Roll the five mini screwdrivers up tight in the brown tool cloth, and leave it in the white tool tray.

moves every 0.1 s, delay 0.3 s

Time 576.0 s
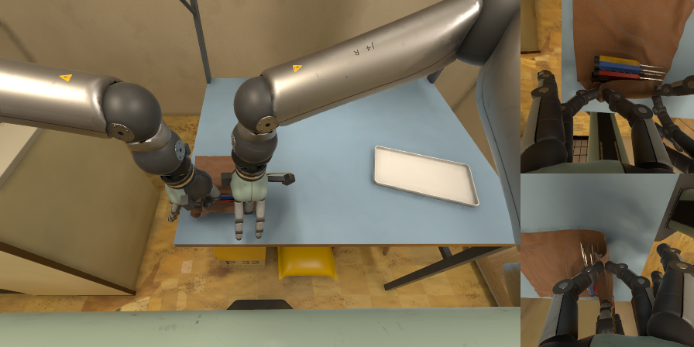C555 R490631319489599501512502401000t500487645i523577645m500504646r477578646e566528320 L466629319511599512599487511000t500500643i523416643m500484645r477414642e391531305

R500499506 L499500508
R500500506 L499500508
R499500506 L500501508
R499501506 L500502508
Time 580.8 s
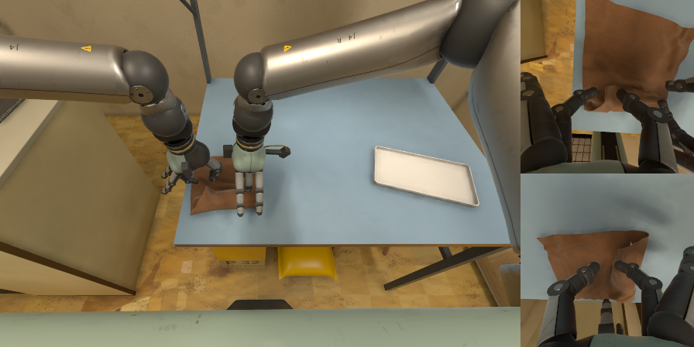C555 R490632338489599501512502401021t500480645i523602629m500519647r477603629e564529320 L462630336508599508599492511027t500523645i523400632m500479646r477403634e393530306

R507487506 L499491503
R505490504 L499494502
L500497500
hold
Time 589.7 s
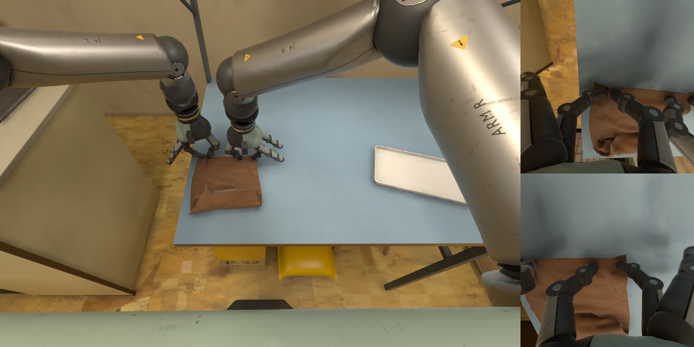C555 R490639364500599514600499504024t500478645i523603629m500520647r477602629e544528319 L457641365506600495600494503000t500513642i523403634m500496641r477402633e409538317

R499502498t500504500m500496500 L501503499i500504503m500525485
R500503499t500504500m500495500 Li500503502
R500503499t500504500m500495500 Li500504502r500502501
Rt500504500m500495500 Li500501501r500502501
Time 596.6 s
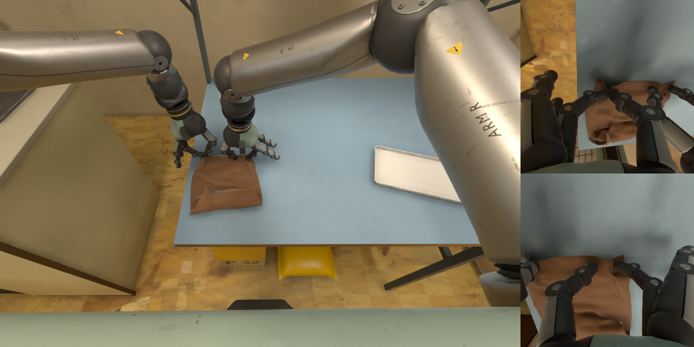C555 R486640364497599514599501512026t500477645i523600632m500520646r477603629e544530320 L457637364518598491598482509000t500511643i523422645m500495642r477422645e403539314

Rt500504501m500497501
R501503499t500505500
Rm500496500
R502503499t500506500m500495500
Rt500506500
Rm500496501
Rt500506499m500496500
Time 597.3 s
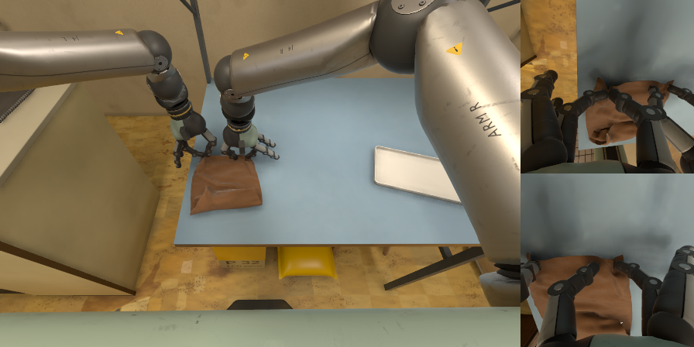C555 R486640364497599514599501512021t500480645i523599632m500519646r477603629e544531320 L457637364518598491598482509000t500511643i523422645m500495642r477422645e403539314

R503503499t500506499m500495500
Rt500506500m500495500
Rt500506500m500495500
Rm500495500
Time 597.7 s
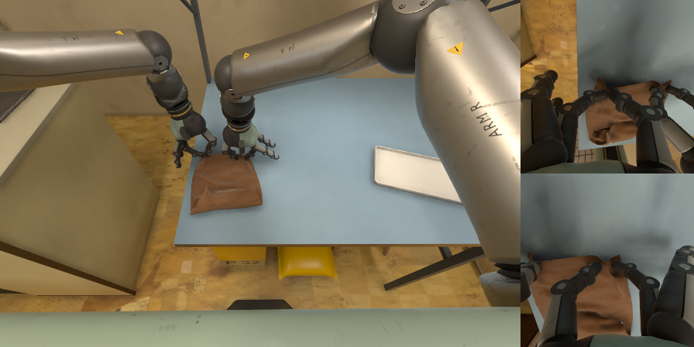C555 R486639364496599514599502512014t500483645i523599632m500515647r477603629e545531320 L457637364518598491598482509000t500511643i523422645m500495642r477422645e403539314

Rt500506499m500495500
Rt500507499m500495500
R504503499m500495500
Rt500507499m500494500
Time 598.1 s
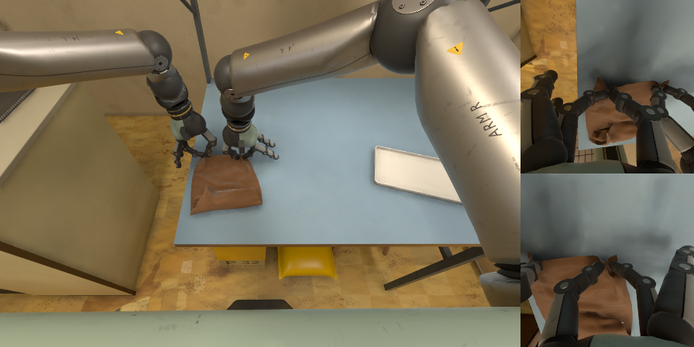C555 R486639364496599514599502512006t500487646i523599632m500510647r477603629e545531320 L457637364518598491598482509000t500511643i523422645m500495642r477422645e403539314

Rt500502499m500494499
Rt500509496i500503497m500490495r500499501
R503503499t500519491i500501499m500475486r500495504
Rt500529484i500498502m500464474r500494505
Rt500531482i500495504m500461471r500494505
Ri500494504r500494505
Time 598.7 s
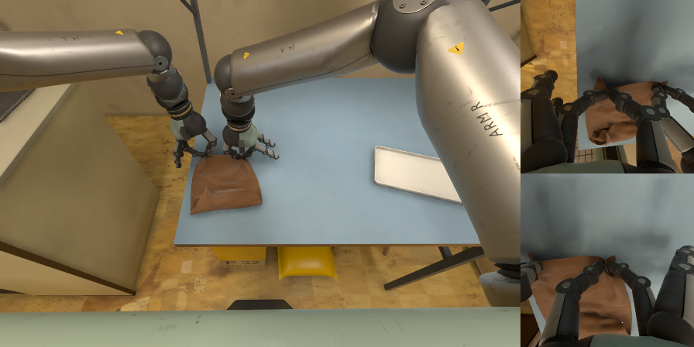C555 R486639364496599514599502512000t500488646i523599633m500506648r477602629e545530320 L457637364518598491598482509000t500510643i523422645m500495642r477422645e403539314

Ri500494504r500494505
Ri500495503r500493505
Ri500493504r500493505
Ri500493504r500496503
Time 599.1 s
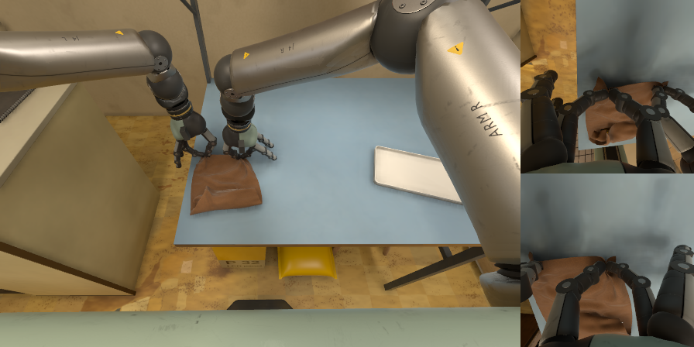C555 R486639364496599514599502513000t500489646i523594637m500505647r477596635e545530320 L458637364518598491598482509000t500510643i523422645m500495642r477422645e403539314

Ri500493504r500496502
Ri500494503r500499501
R504501498i500495502 L501499499500500501500
R504499498i500496502r500498501 L501497498501501503500
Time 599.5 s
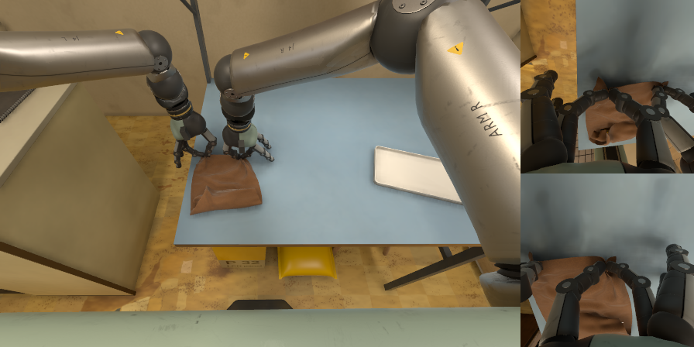C555 R486639364496599514599502513000t500489646i523586641m500505647r477589640e545530320 L457637364518598491598482509000t500510643i523422645m500495642r477422645e403539314

R503497497i500497501r500499500 L501495497502501503500
R502494497 L502493495502500503500
R502491496500500501500t500526485i500498501m500465476r500498501 L501492494501499503500
R502489494t500520490i500497501m500473484r500494503 L501492495501499503500
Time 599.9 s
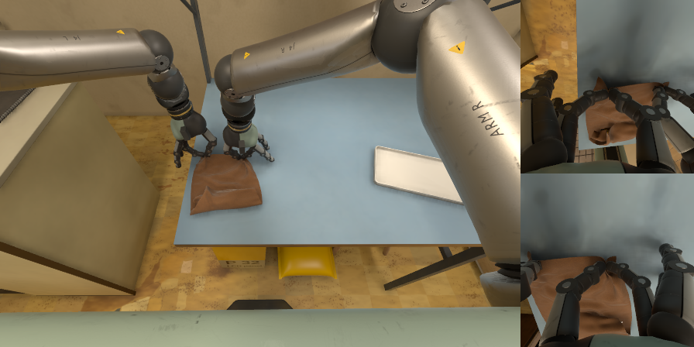C555 R486639364497599514599502512000t500489646i523580644m500505647r477588641e545530319 L458637364517598491598484508000t500511643i523422645m500495642r477422645e404538314

R502488493501500502500t500516493m500480489 L501493495501499502500
R502489493501500502500i500498501 L501493495502500502500
R502492495i500501500r500497501 L501494496501500502500
R502496497500500501500
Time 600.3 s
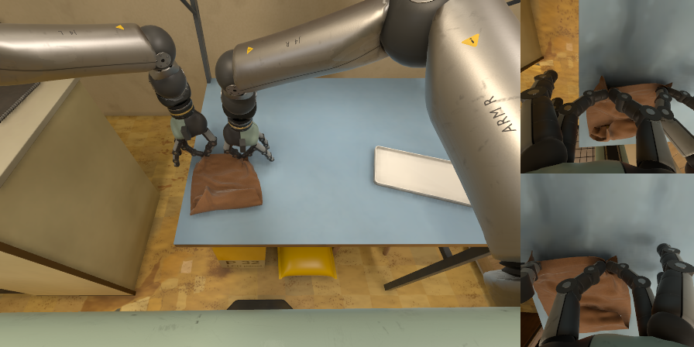C555 R486636362496599514599502512000t500489646i523578645m500505647r477584642e547528319 L458634362513599494599488508000t500511643i523422645m500495642r477422645e403536313

Rr500498501
Rr500498501
hold
Rr500499500
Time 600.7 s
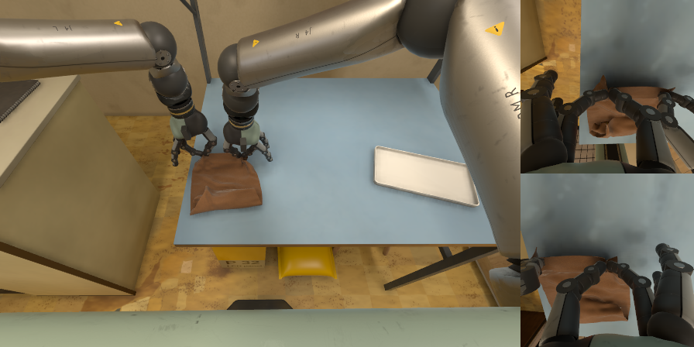C555 R487633361494599515599504512000t500490646i523577646m500506647r477579645e550525319 L458632361511599495599490509000t500510643i523422645m500495642r477422645e403534313

hold
hold
hold
hold
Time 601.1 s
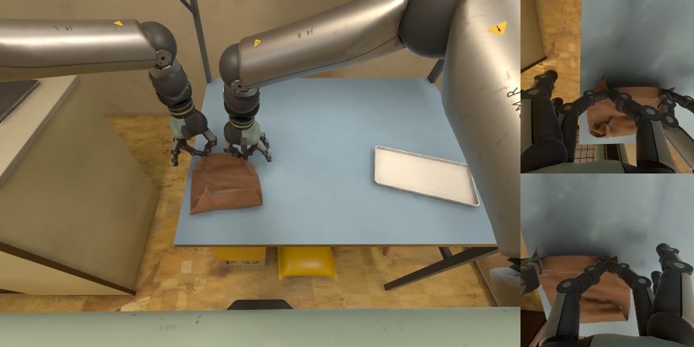C555 R487633361493599515599505512000t500490646i523577645m500506647r477577645e550525319 L458633361511599495599490509000t500510643i523422645m500495642r477422645e403534313

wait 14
Rt500515492m500477487
Rt500518491i500501500m500474484
Rt500520489m500471481
Rt500522487m500467478
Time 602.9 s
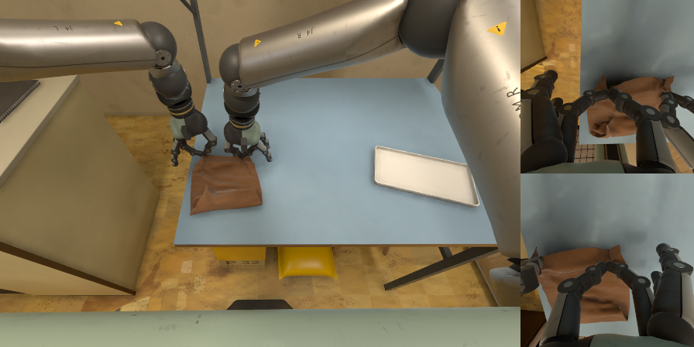C555 R487633361494599515599505512000t500492645i523577646m500504646r477577645e550525319 L458633361511599495599490509000t500510643i523422645m500495642r477422645e403534313

Rt500524485m500464474
R500498498t500523486i500499500m500466476r500497501 L501498498501500500500
R501492494t500516491i500496502m500474484r500493503 L502493493
R502485489502500500500t500509494i500494503m500483490r500493503 L503486486502500500500
R502481486t500503497i500493503m500493496r500493503 L504483482502499501500
R502481485502500501500t500500499i500500499m500498499r500501500 L504483482502499501500
R503483483502500501500t500500499i500507496m500499499r500510496 L505484480502500500500
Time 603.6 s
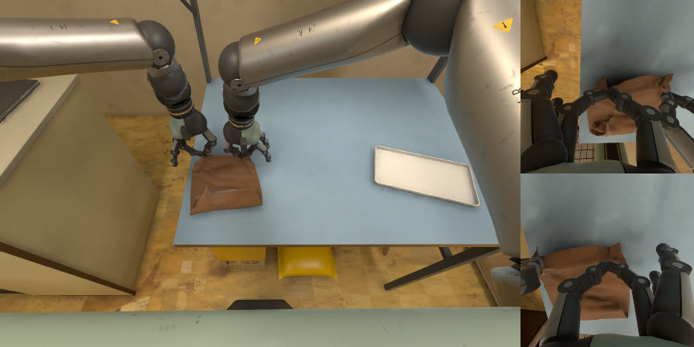C555 R487631359494599515599505512000t500493644i523576646m500504646r477574647e551524318 L458631359511599496599490509000t500510643i523422645m500495642r477422645e402534312

R505485480502500500500i500513494r500515493 L505485478502500500500
R504486477502500500500i500513494r500514493 L505486476502499501500
R505486476502500501500i500510495r500511494 L505487474502499501500
R505489475502500501500i500507496r500507496 L505490474502500501500
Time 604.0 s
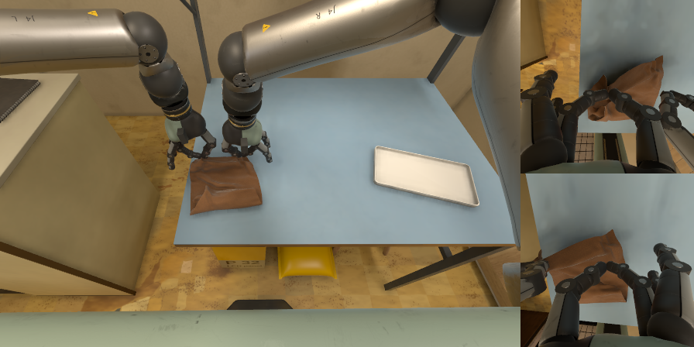C555 R488623353493598518599505513000t500491644i523576646m500505646r477575646e555518317 L459624351510599500599490509000t500510643i523422645m500495642r477422645e397530309

R506493475502500500500r500505497 L506493473502500501500
R506497474502500500500i500503498m500497499 L506496473502499501500e495494495
R506498474502500500500 L505498473
R505502475502500500500t500502499 L505502474501500500500
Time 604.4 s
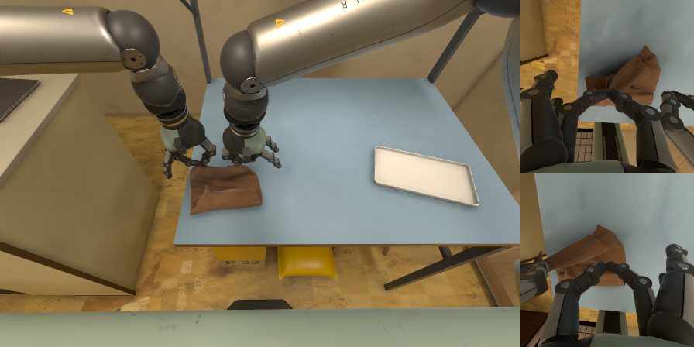C555 R489618342492597522599505513000t500490644i523588640m500505646r477588640e559513315 L461619341509600504599491510000t500510643i523422645m500495642r477422645e393528305

R504506477502500500500 L506506476502500500500
R504508479502500500500e496500500 L505508478
R505509480e496500500 L505509479501499501500
R504510482501500500500 L504509481
